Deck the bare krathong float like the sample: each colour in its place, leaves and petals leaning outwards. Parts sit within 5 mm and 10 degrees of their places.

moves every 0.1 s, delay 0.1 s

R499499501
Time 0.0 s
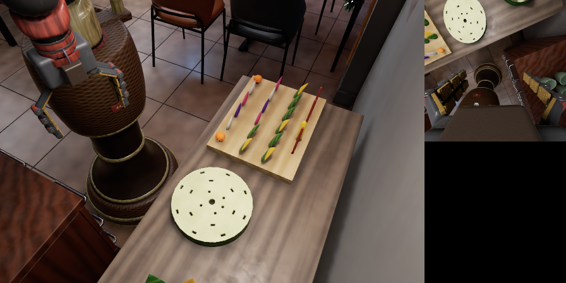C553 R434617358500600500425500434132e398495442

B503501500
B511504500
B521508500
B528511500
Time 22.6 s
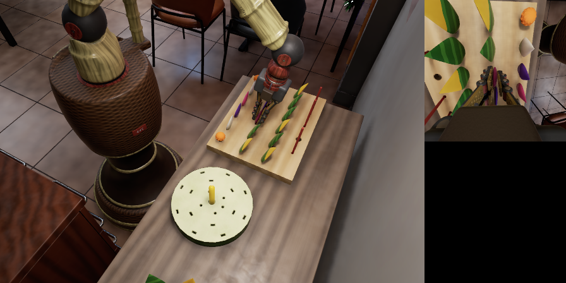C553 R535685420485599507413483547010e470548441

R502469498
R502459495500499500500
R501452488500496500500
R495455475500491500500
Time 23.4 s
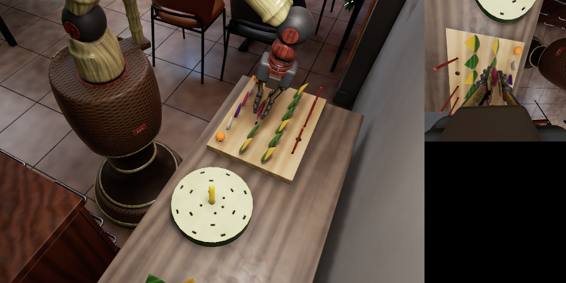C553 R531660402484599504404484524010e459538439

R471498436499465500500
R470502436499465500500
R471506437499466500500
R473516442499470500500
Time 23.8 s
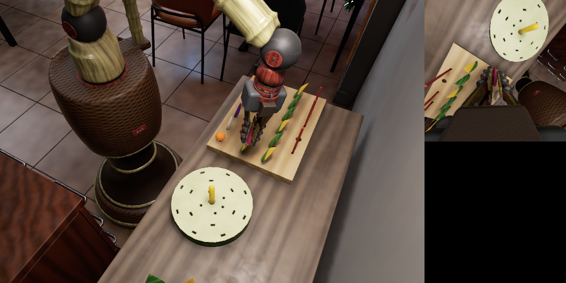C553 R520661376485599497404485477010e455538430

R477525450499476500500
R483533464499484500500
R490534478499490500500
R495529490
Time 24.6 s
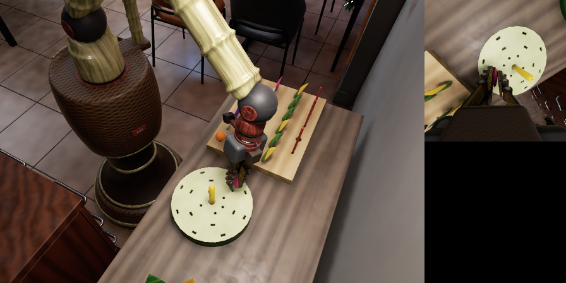C553 R512679356486599492416484448010e456547417

hold
hold
hold
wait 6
R499500501499499500500
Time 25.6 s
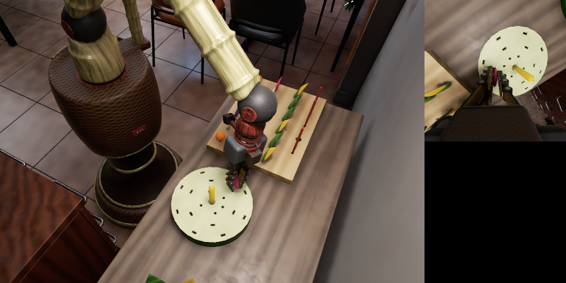C553 R512680356487599492416484448010e456547417

R499503501
R498505501499499500500
R498505500499499500500
R499504500
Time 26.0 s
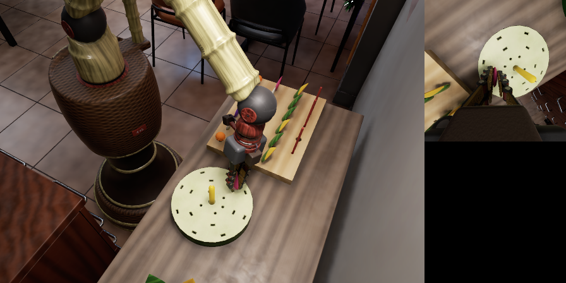C553 R512682356486599491416484448010e457548417

R499504500
R499504500
R498504500
R499504500
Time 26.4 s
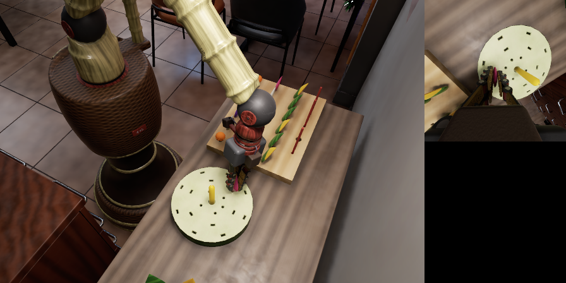C553 R512684356486599490417483447010e458549416

R499504501
R499504501
R498502500
R498500500
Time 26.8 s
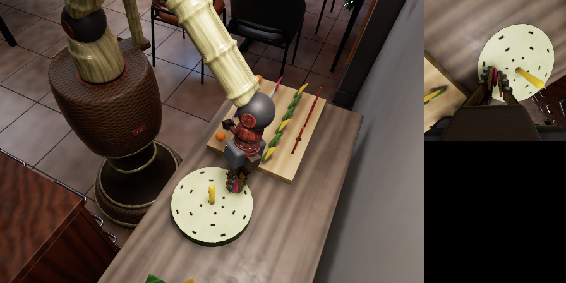C553 R512686356486599490417483447011e458550416

R499498500
hold
hold
hold
hold
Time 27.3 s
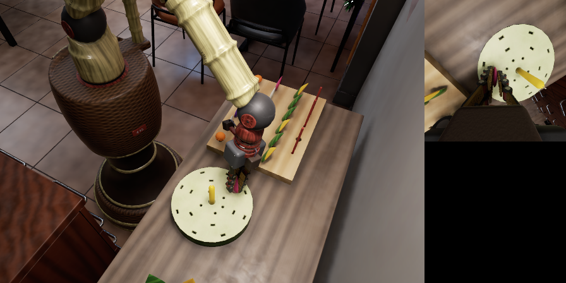C553 R512686356486599490417483447010e458550416

hold
R498498500500500500508
hold
hold
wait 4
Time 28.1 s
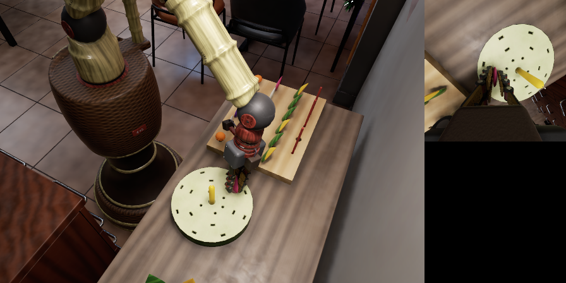C553 R512686356486599490417483447018e458550416

R500494501
R500487502
R502478502
R502471503
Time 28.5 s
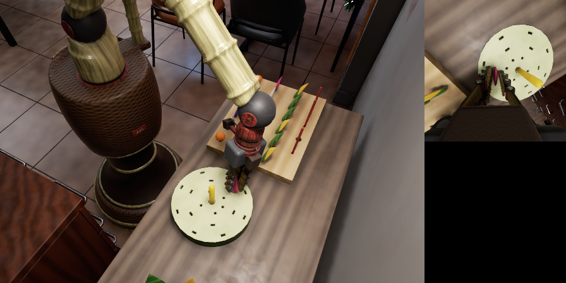C553 R512685357486599490417483447018e458549416

R503465503500501500500
R504464505500501500505
R507469512500502500500
R510478522500504500500
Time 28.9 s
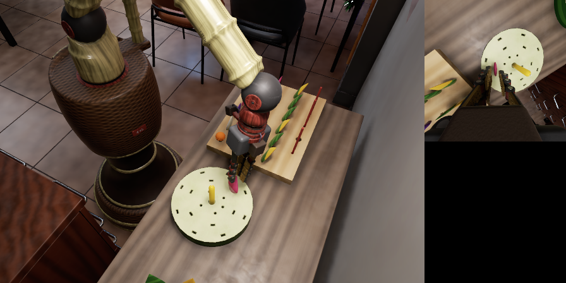C553 R514672358486599490416483448018e455544420

R516488537501507500500
R522494549501511500500
R525498559501515501500
R526498562500518500500
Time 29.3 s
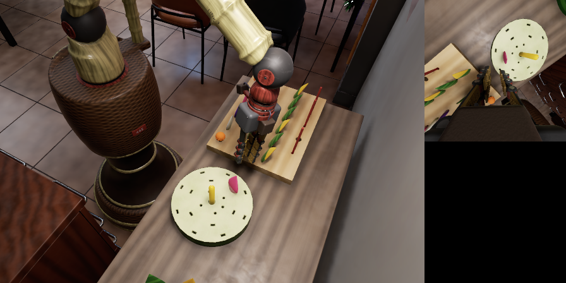C553 R520667371486599492412483456023e456541427

R527498563501520500500
R527498563501522499500
R527498563501523499500
R527499564501523499500
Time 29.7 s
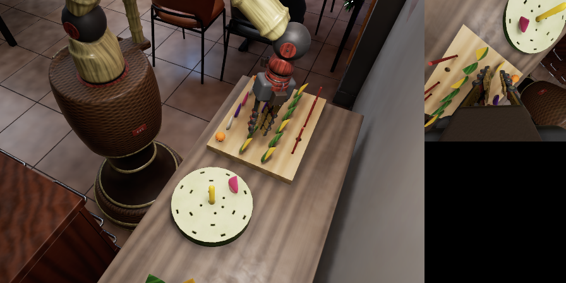C553 R531666396483598495403483481023e462541437

R528498564502523499500
R528498564502524499500
R528498563501523499500
R527499563501521499500
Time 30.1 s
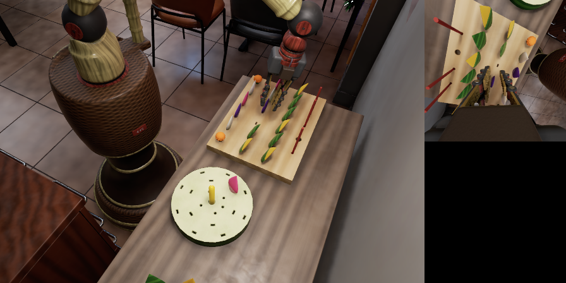C553 R543666422483599501402483512023e467543446

R527499563501519499500
R526499560502517499500
R523499552501513499500
R517502542501509499500
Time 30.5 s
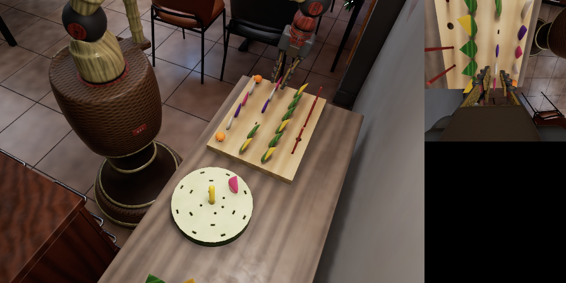C553 R554666447485599505409484538023e473546455

R510506528501505499500
R504509515501503500500
R500507506
R498505502
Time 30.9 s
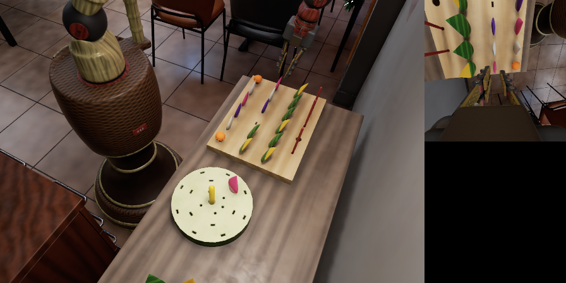C553 R559669459485599507413484546023e477549460

R498501500501500499500
hold
R499498500
hold
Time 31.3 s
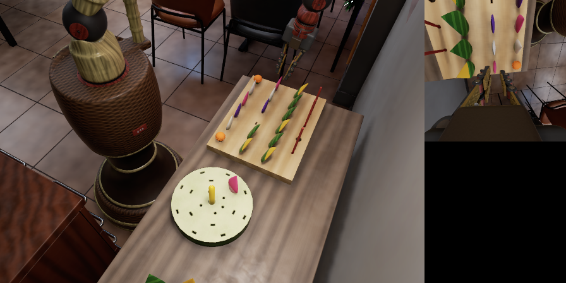C553 R559671460486599508413484546023e477549460

hold
hold
hold
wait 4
R498502500
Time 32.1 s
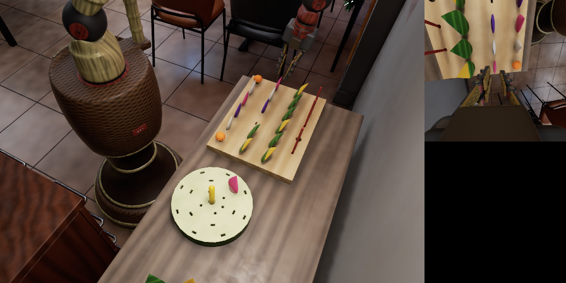C553 R559671460486599508413484546023e477549460

R497508500
R496518501499501500500
R496524502
R496527502
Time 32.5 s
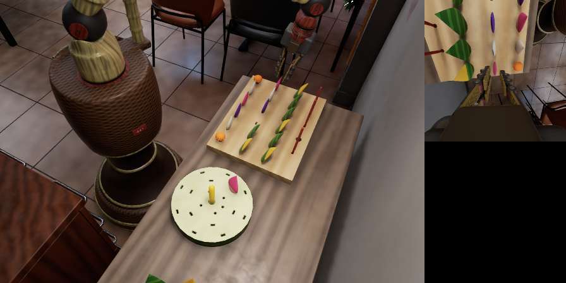C553 R559676460485599507413484547023e478551460

R496525502
R495520501
R496514501
R497507500
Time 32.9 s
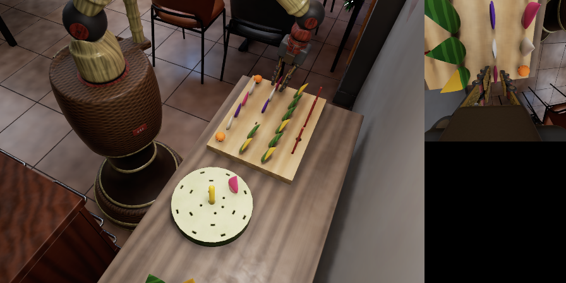C553 R558686461485599507413484547023e481555461

R498503500500500500487
R499500500
hold
hold
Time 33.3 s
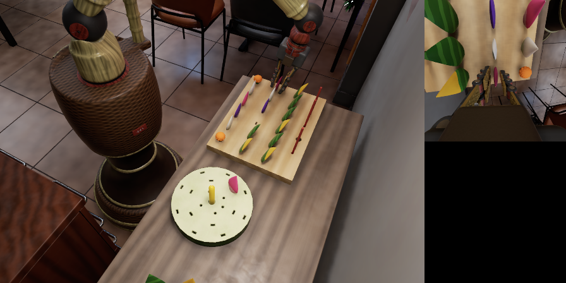C553 R557688461485599507413484547023e482556461

hold
hold
hold
hold
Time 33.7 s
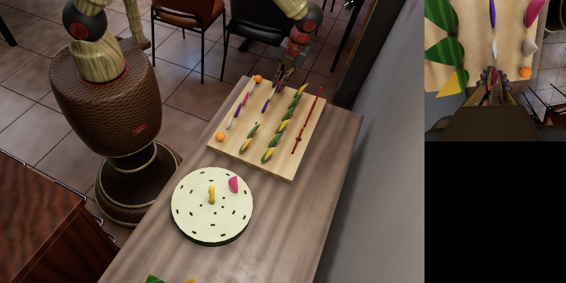C553 R557688461485599507413484547011e482556461

hold
R498495500
R498491500
R498487500
R499485500
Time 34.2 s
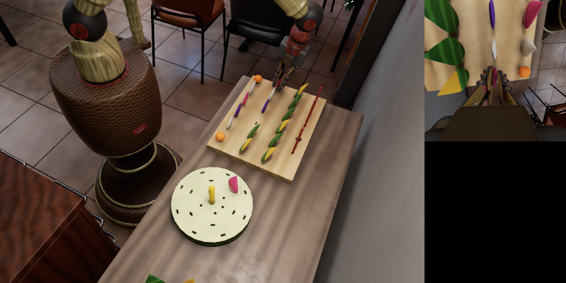C553 R557686461485599507413484547011e482556461

R500479500
R501473499
R502462497500498500500
R500456493500495500500
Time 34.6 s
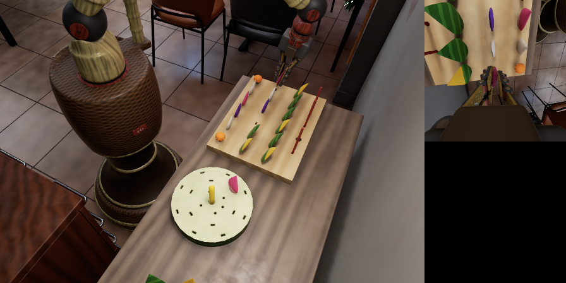C553 R558678460485599507413484547011e479552461

R494456484500490500500
R484463473500485500500
R473475461500477500500
R464485452500470500500
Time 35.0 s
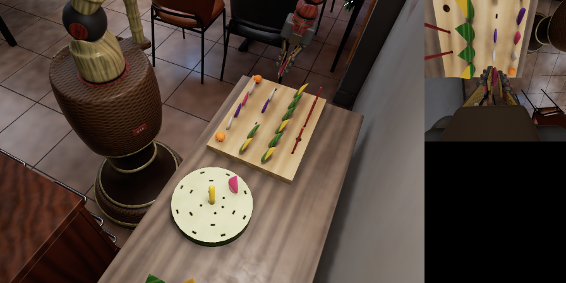C553 R556664455485599505408484536011e473545459

R460494450499464500500
R460497451499460500500
R462499454499459501500
R464499455499459501500
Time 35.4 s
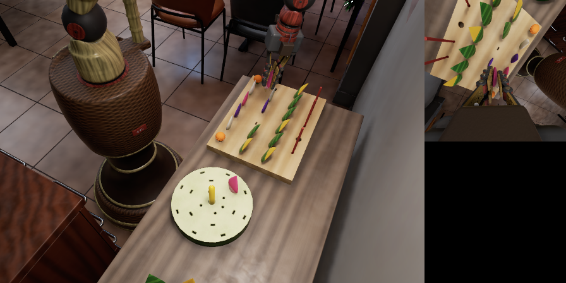C553 R540660433485599497403485483011e462538454

R467498457499459500500
R467499458499458500500
R468499460499458500500
R468499460499459501500
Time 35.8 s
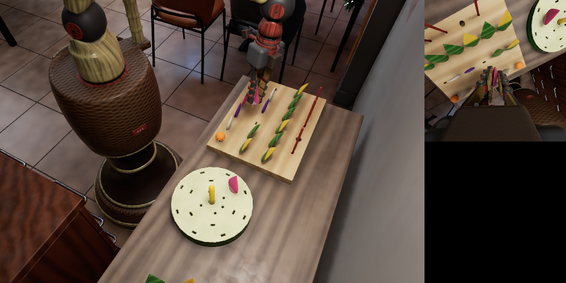C553 R527660416489599489427485433011e452532450

R468498461499459501500
R468498461499459500500
R469498461499459500500
R469498460499459500500
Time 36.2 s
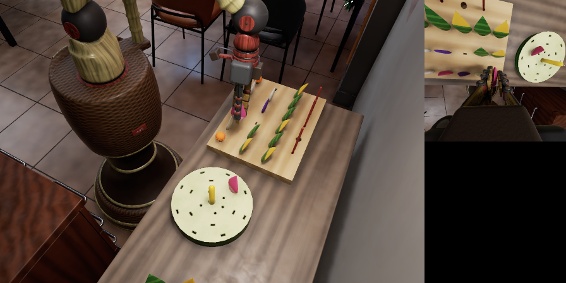C553 R515660400497599485474485405011e442528446

R468499459499459500500
R467499458499459500500
R465499458499459501500
R465499457499460501500
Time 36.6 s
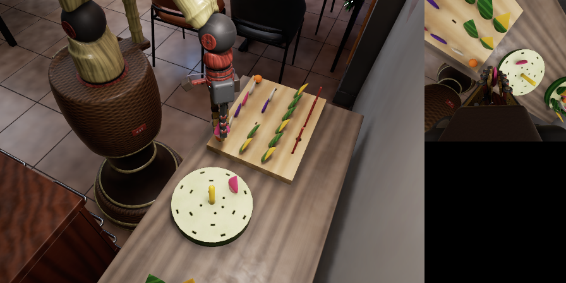C553 R502660383506599486530485406011e433526442

R464502455499462501500
R463506453499463500500
R465516457499467500500
R469525462499473500500
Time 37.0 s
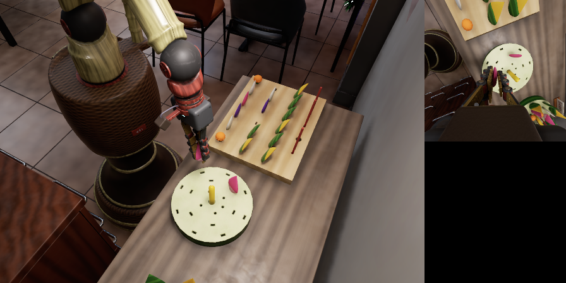C553 R488663365512599490573484433011e427526435

R478531473498481500500
R486532483498488500500
R493527494499493501500
R497519499
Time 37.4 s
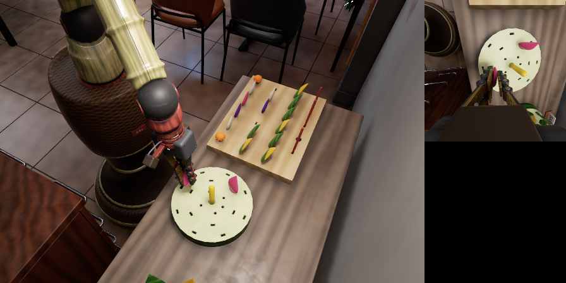C553 R480675355515599493586484452011e428532423

R499511500
R499506501
R499502501
hold
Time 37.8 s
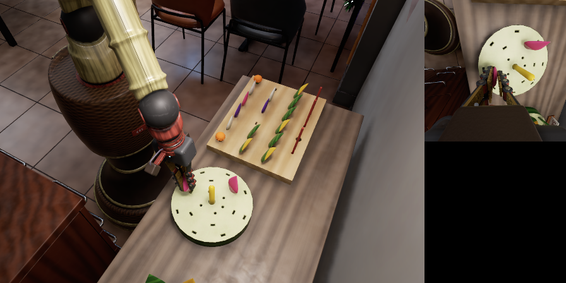C553 R480680355514599493587484454011e430534420

hold
hold
hold
R500499501
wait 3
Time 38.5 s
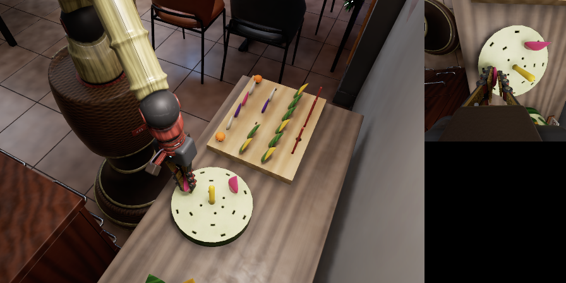C553 R480680355514599493587484454011e430535420

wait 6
R499499502
hold
R499501502
R499503501
R499505501
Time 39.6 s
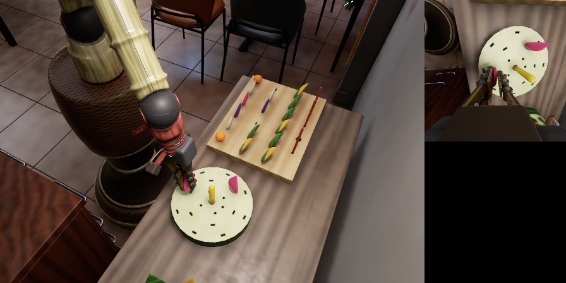C553 R480680355514599493587484454011e430535420

R499505500
R499505500
R499505500
R499504501
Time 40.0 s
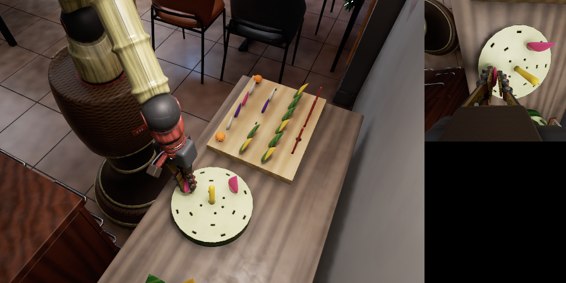C553 R480683355514599493587484454011e431536419

R499504501
R499504501
R499504500
R499502500
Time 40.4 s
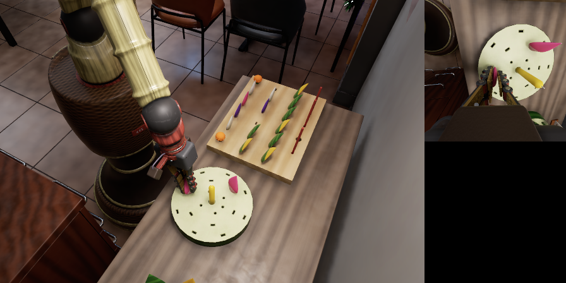C553 R480686356514599493587484454011e432537417

hold
R499498500
R499498501
hold
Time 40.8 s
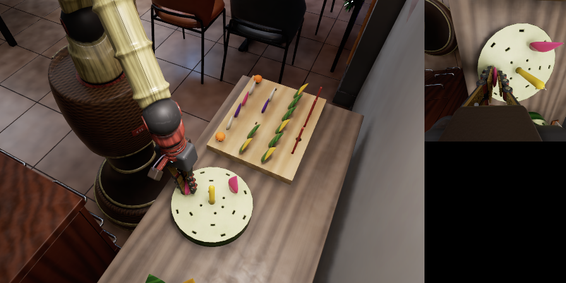C553 R480686355514599493587484454011e432537417

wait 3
R499498500500500500507
hold
hold
R499499501
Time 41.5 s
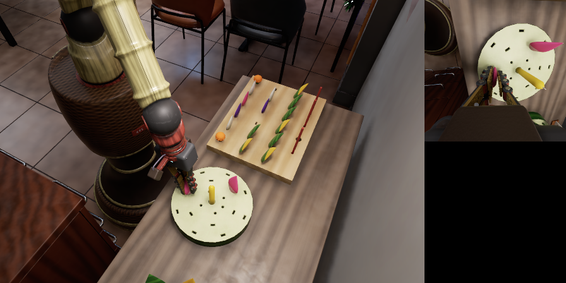C553 R480686355514599493587484454011e432537417

hold
hold
hold
R498494501
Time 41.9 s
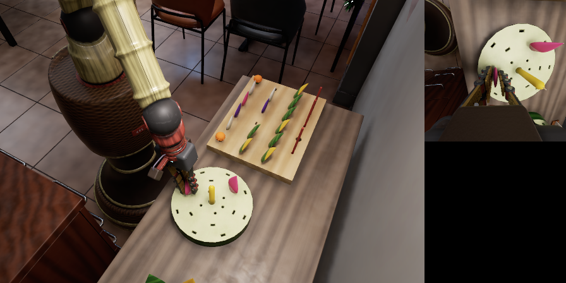C553 R480686356514599493587484454018e432537417

R497488501
R496479501
R495471502
R495466503
